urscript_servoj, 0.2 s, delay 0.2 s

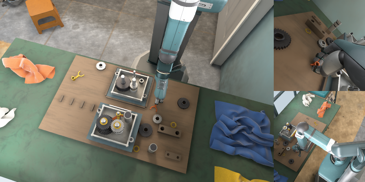R joints -8 60 120 -37 0, 513 83 38, 0 0 -100, 99 15 0, 10, tips 15 33 124, 24 57 125, 6 58 125. Torso joints 781. Base. Camera 864 81 858, -38 -13 -92, -38 93 3
servoj([-0.1479, 1.0504, 2.0997, -0.6533, 0.0030])
rq_move(229)
set_thumb([0.015, 0.033, 0.124])
set_index([0.024, 0.057, 0.125])
set_middle([0.006, 0.058, 0.125])
set_torso([0.781])
set_base([0.000, 0.000, 0.0000])

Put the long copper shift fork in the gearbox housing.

servoj([-0.1392, 0.9453, 2.1642, -0.6129, 0.0031])
rq_move(255)
set_thumb([0.017, 0.045, 0.121])
set_index([0.023, 0.051, 0.124])
set_middle([0.006, 0.051, 0.122])
set_base([0.000, 0.000, -0.0003])
